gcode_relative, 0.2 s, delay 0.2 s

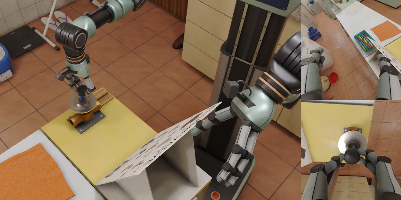R 428 -383 164, 0 1 -100, -8 -100 -1, 30, tips 0 -23 145, 12 24 147, -12 24 146. L 591 152 484, 70 -27 -66, -60 -72 -34, 126, tips 0 75 145, 12 -74 147, -12 -74 147. Base. Camera 938 245 1036, -53 -36 -77, -57 82 1

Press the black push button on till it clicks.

T1 G91 G1 X0.0 Y0.0 Z0.0 A0.0 B0.0 C0.0 S14.9
